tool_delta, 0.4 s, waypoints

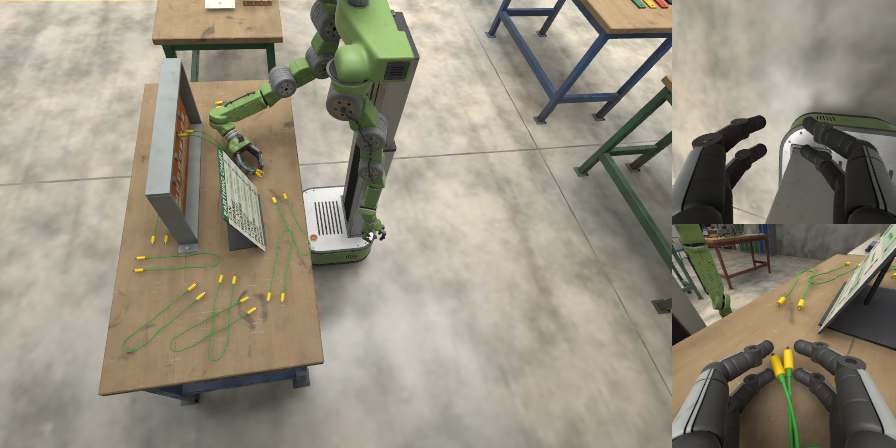R -239 1245 964, 63 46 -63, -71 0 -70, 22, tips 18 -19 147, 18 19 146, -18 19 146, -18 -19 147. L 331 1621 854, 29 96 -7, -95 27 -14, 40, tips 18 28 147, 18 -28 147, -18 -28 147, -18 28 147. Base. Camera 2112, 7 87 49, 100 -8 0

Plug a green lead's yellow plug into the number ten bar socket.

R501502502516500492499t500500500i500500500m500501500r500501500 L500500500500500500501t500500500i500500500m500500500r500500500
